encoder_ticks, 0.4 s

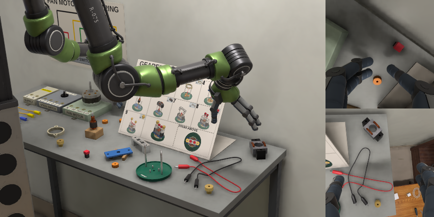R joints 9 8 88 36 -99 55, 558 -221 181, 34 0 -94, 39 -91 14, 126, tips 0 -75 146, 12 74 147, -12 74 147. L joints 32 5 70 42 -66 94, 470 383 53, 1 0 -100, 78 -62 1, 24, tips 0 21 146, 12 -20 146, -12 -20 146. Torso joints 832. Base. Camera -336 -1391 855, 44 81 -39, 87 -50 -4
2146,2136,3046,2456,923,2670,126,0,-75,146,12,74,147,-12,74,147,2413,2104,2842,2529,1300,3120,24,0,21,146,12,-20,146,-12,-20,146,832,0,0,2048

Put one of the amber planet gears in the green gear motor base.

2146,2135,3047,2456,923,2670,126,0,-75,146,12,74,147,-12,74,147,2458,1990,2983,2560,1274,3009,25,0,21,146,12,-21,147,-12,-21,147,832,0,0,2048
